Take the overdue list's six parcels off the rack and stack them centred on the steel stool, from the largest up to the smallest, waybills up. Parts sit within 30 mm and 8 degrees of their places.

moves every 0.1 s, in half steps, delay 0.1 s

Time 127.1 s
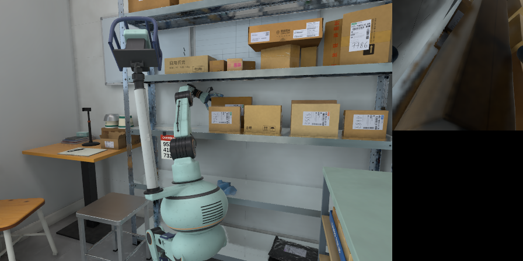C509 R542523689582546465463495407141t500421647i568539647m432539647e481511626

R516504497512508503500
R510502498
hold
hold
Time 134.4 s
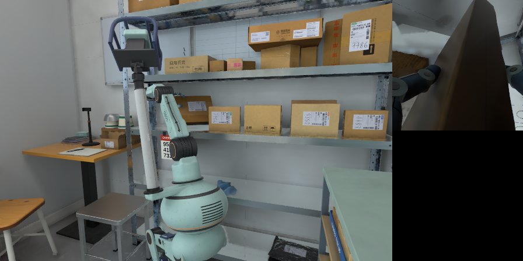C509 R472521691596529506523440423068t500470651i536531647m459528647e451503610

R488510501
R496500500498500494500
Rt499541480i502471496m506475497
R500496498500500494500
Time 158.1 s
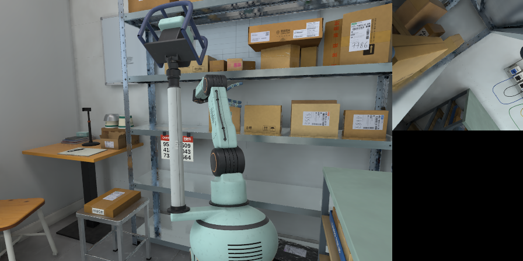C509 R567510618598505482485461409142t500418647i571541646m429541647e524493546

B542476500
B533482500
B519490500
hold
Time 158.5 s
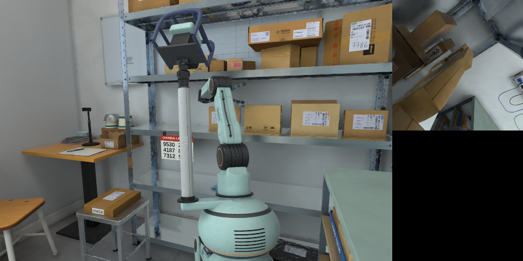C509 R574510635598505482485461409142t500418647i571541646m429541647e530493561

hold
hold
hold
hold
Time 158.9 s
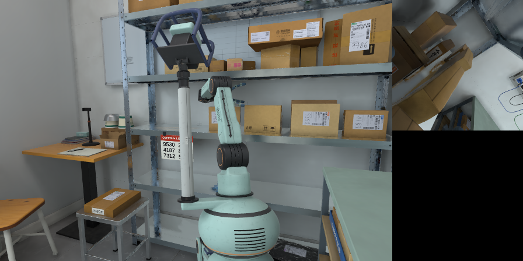C509 R574510634598505482485461409142t500418647i571541646m429541647e530493561

hold
R507496506494502501500
R517492514485504500500
R529490522476506500500
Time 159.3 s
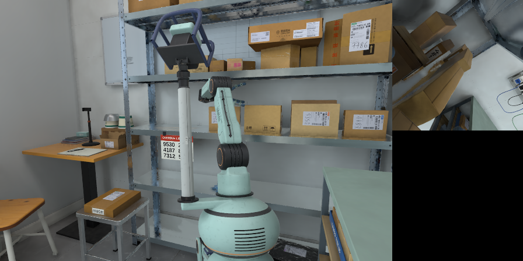C509 R576509635598504480484456412142t500418647i571541646m429541647e531494563

R538488527472508501500
R550488533475508502500
R558494538479506503500
R567498538486502504500
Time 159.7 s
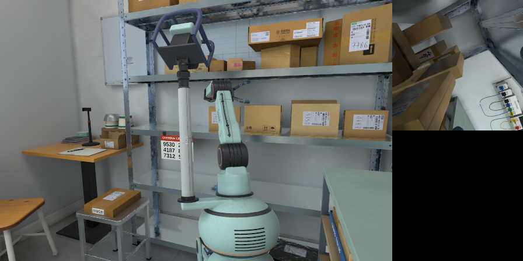C509 R586507641596502474480440422142t500418647i571541646m429541647e533500571

R571500536493500505500
R572502529500500504500
R577504525504500505500
R579508520510500507500
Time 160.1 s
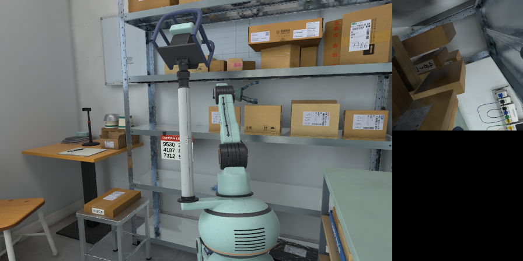C509 R602507648596506472482438423142t500418647i571541646m429541647e539506578

R580512513514502507500
R583520505517504510500
R589524498520506511500
R595526488525510511500
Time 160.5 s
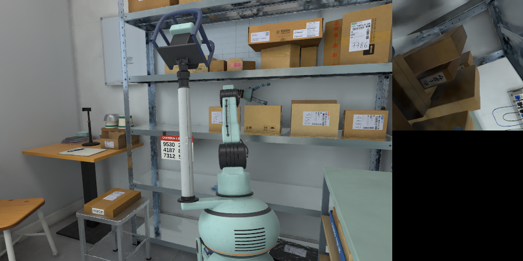C509 R621512648594516470483447417142t500418647i571541646m429541647e547511582

R599526480526512510500
R598526474526512510500
R593524472526510510500
R569520478521508508500
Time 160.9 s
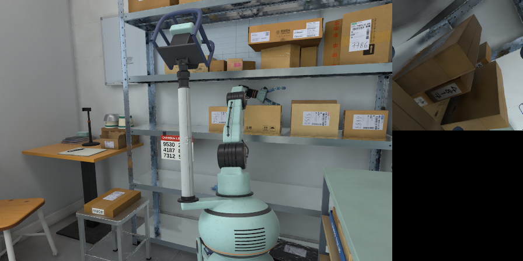C509 R641518643589529466478463410142t500418647i571541646m429541647e557514583

R545512484515506504500
R522506495
hold
R500500500
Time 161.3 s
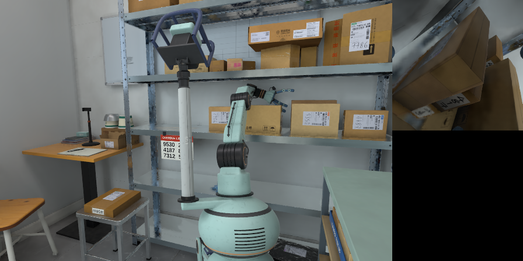C509 R648520640588533466476469408142t500418647i571541646m429541647e561515582

hold
R502500499
R513506494503502503500
R529514487506504504500
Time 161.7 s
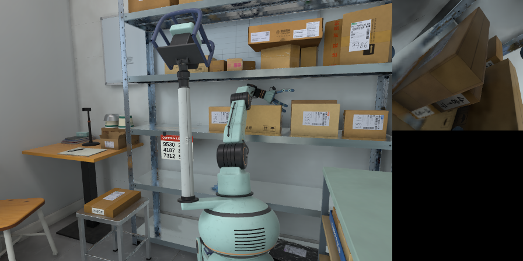C509 R648520640588534466476470408142t500418647i571541646m429541647e561515582

R548524479510506509500
R555532476516508511500
R551532477517508510500
R544528481519508509500
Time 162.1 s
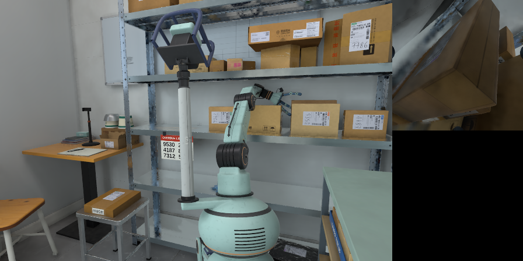C509 R659526635583543465472478407142t500418647i571541646m429541647e567516581

R531520486520508506500
R522516490519508503500
R515510495518508501500
R515508500519508498500
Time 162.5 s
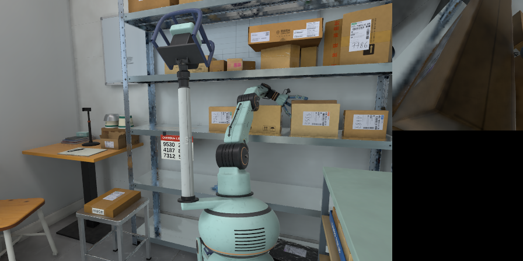C509 R664530632580550467467490406142t500418647i571541646m429541647e571517580

R516504502516506497500
R515500500512502497500
R511498500
R504500498503500501500
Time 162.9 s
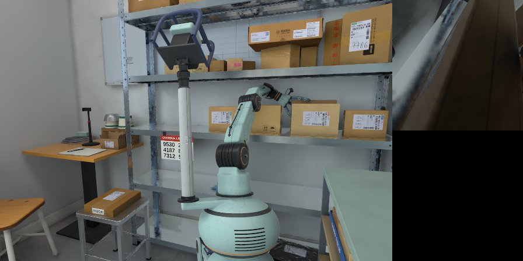C509 R667531632580551469464500407142t500418647i571541646m429541647e573517579

hold
R500500500
hold
Rt500501499i498499500m500500499
Rt500506502i497498500m501499499
Rt500524507i497498500
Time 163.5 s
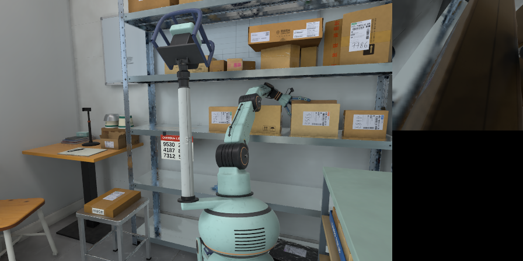C509 R667531632580552469464500407142t500419647i569540647m430541646e573517579

Rt500524506i496497500m503498500
Rt500524505i495497501m505497501
Rt500525502i495497500m505497501
Rt500525500i495497500m505497500
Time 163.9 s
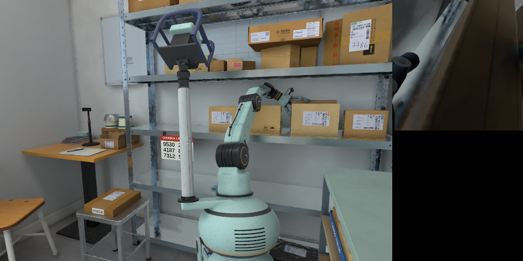C509 R667531632580552469464500407117t500449654i564537647m434538647e573517579

Rt500519499i495497500m505497500
Rt500512498i495497500m505497500
Rt500512497i494497500m505496500
Rt500515496i494496500m506496500
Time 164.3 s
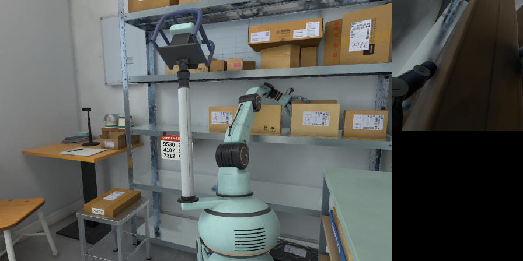C509 R667531633580552469464500407099t500465653i559535647m440536647e573517579

Rt500520495i494494500m506495500
Rt500524493i494491500m507493500
Rt500520494i496495500m500498500
Ri495494501
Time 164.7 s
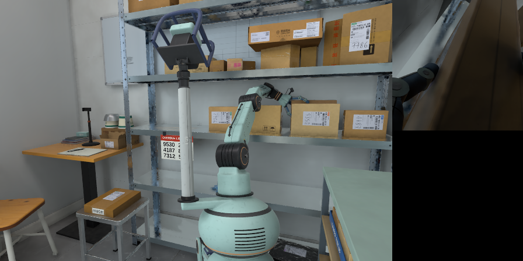C509 R667531633580552470464500407096t500468652i557537646m442537646e573517579

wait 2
Rt500520493i495491502m506492502
Rt500524491i489487502m513488502
Rt500529488i482483502m520485502
Ri481482502m519485502
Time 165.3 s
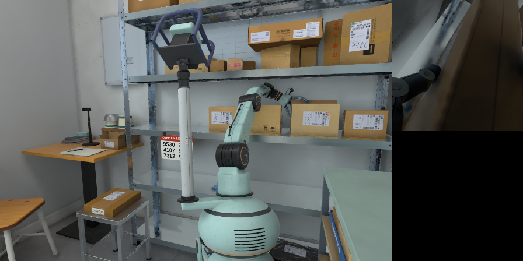C509 R667531633580552470464500407094t500470651i556539646m444538645e573517579

Rm515485502
Ri485481502m510485502
Ri486481501m509485502
hold
Ri488480501m509484502
Rt500531487i484478500m512482501
Rt500537483i476472499m521476500
Rt500538482i475471498m522476499
Ri477471498m521475499
Rm519475499
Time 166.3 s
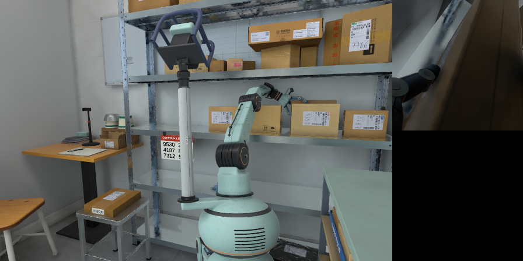C509 R667531632580552469464500407087t500470651i550538646m450536647e573517579

hold
Ri480471498m518475499
R500498500501500497500
R496494502502502495500i481470498m516475499
R493488505507504490500
R490480507510506487500
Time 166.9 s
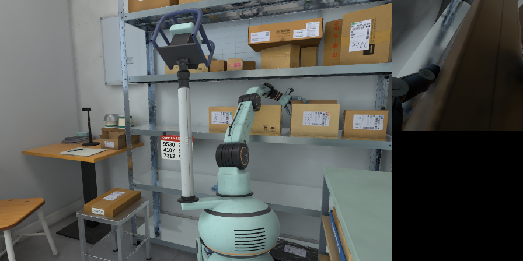C509 R667531633580551469463502407087t500469651i550537646m450536647e572517579

R487474506510508483500i482470498m515475499
R485472506511508480500
R484470507511508480500i483469498m513476499
R481468506514510476500
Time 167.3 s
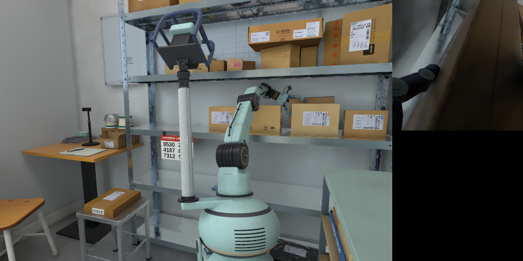C509 R665526634584544469459514410087t500469651i550537646m450535647e570516580

R477470508515510474500
R475470507516510473500i484468498m512475500
R472468506518512472500
R469468505518512472500t500538483i485468498m511475500
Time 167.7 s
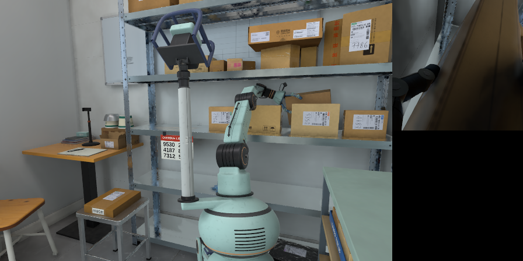C509 R660520636588533467456532416087t500469651i550537646m450535647e566515581

R467472504518512472500
R464472503519510474500m510474499
R464476503519510474500
R460480503519510474500
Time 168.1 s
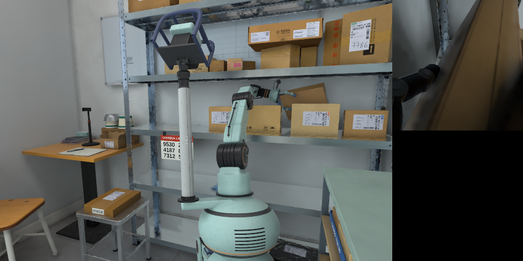C509 R653513637590522463457552426087t500469651i550537646m450535647e562514581

R454484505517510475500
R448488506518510477500t501538483i485469498m509474499
R442496506519508478500
R435498507518508481500
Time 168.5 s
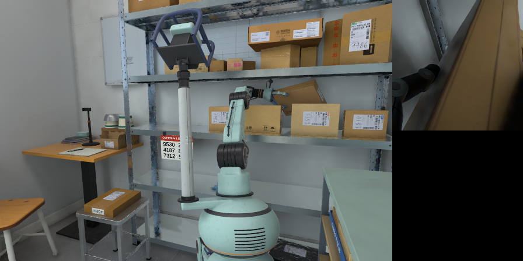C509 R643511638590513459462569438087t500469651i550537646m450535646e557513582

R432496508518508481500
R431496511516504482500
R430494509516502482500
R430488509517502484500
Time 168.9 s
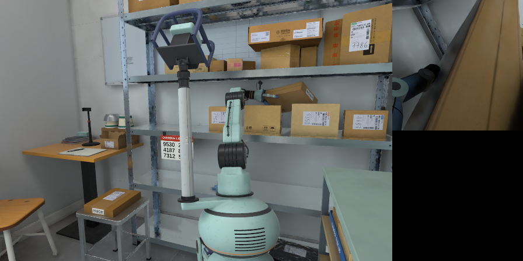C509 R628510641590507457469581449087t500469651i550537646m450535646e550513583

R427488513518500486500
R428488515518496486500
R428486515518494486500
R429488516516492486500
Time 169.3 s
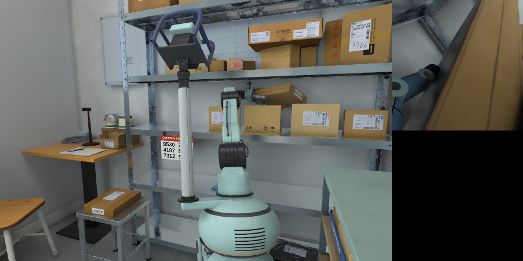C509 R612508644591505459478590462087t500469651i550537646m450535646e543512583

R427488519514492487500
R427488519515490489500
R428486521517488488500
R428484521516486486500
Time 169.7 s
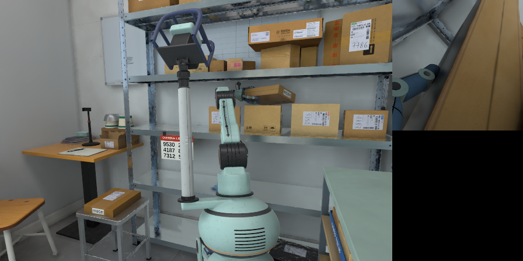C509 R597506649594503467487595472087t500469651i550537646m450535646e536511583

R426486522516486486500
R427494523517486488500
R431504526515484489500
R446508522509488491500
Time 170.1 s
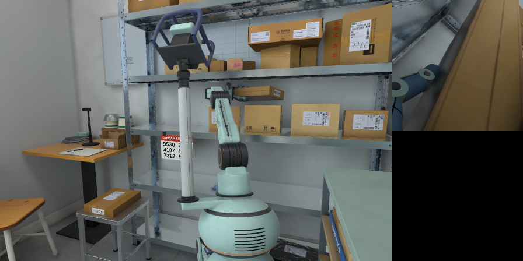C509 R581504655597500477497599484087t500469651i550537646m450535646e529512583

R462508517508492494500
R480504509505496496500
R495500502500498496500
Rt501537483m508474499
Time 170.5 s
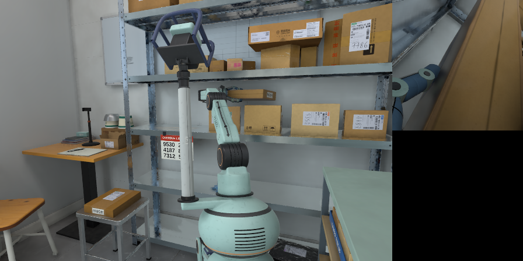C509 R574506658598499483499599489087t500469651i550537646m450535646e527513583

hold
hold
hold
R499498498499500494500
R499496498
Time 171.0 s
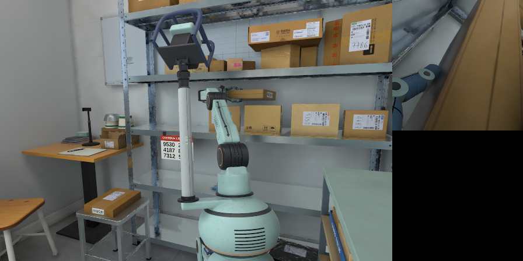C509 R574506658598498483500599489087t500469651i550537646m450535646e527513583

R499496498
hold
hold
Rt501537484i484469498m507474500 B498502502
